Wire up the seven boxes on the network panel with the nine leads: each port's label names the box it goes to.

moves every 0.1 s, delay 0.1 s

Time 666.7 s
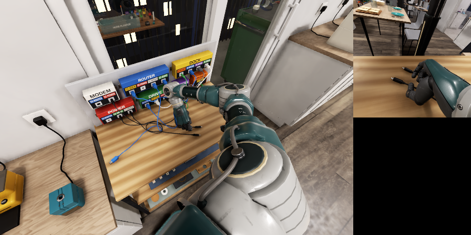C551 R521662364543590501503500400006t518532606i518562608m507543575r490540566l479539560e548587337 E454552

R500501498
hold
hold
Rl500499499
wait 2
R502500499l501500500
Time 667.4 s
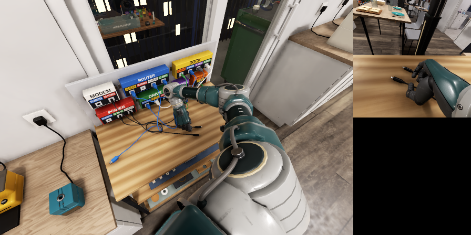C551 R521662364542591501503500400006t518532606i518562608m507543575r490540566l479538559e548588337 E454552

R505500500
R506501500
R505501499
R505501499501500499500l500501501
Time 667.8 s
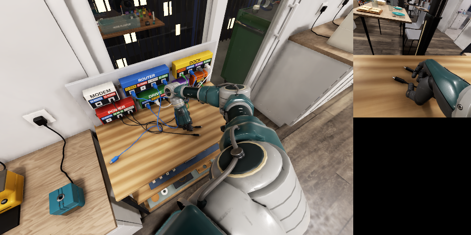C551 R523663364542591501503500400006t518532606i518562608m507543575r490540566l479539559e549588337 E454552

R505501499
R505502500500500499500
R505502500
R504502499
